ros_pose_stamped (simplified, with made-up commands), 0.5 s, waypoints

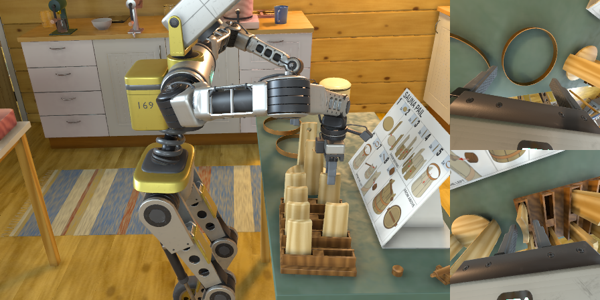R 443 -152 930, 0 -7 -100, -5 -100 7, 34. L 385 315 884, 1 -39 -92, 2 -92 39, 110. Base. Camera 230 -1203 1581, -7 88 -47, 100 5 -4
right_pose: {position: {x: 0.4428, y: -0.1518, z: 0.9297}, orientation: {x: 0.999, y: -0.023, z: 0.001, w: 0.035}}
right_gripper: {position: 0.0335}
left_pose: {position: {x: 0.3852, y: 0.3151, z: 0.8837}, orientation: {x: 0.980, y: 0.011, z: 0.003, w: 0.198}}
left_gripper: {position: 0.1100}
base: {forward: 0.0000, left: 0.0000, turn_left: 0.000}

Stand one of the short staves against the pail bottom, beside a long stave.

right_pose: {position: {x: 0.4429, y: -0.1520, z: 0.9405}, orientation: {x: 0.999, y: -0.023, z: 0.001, w: 0.034}}
right_gripper: {position: 0.0000}
base: {forward: 0.0000, left: -0.0001, turn_left: 0.000}
